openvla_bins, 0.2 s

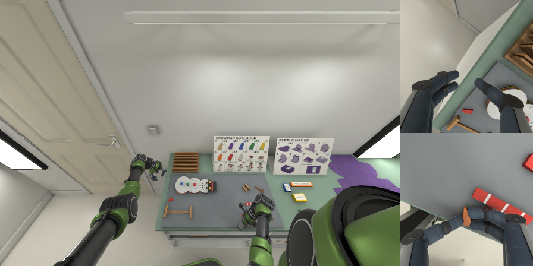R 274 555 844, 0 73 68, 84 -36 40, 7, tips 0 -13 128, 12 10 130, -12 12 130. L -293 311 990, 0 74 68, 88 -32 35, 28, tips 0 23 145, 12 -22 147, -12 -22 146. Base. Camera 1849, 0 -73 -68

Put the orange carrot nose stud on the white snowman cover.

128 126 127 128 128 128 0 128 128 128 128 128 128 128 128 128 128 128 128 128 128 128 57 128 128 128 128 128 128 128 128 128 128 128 128
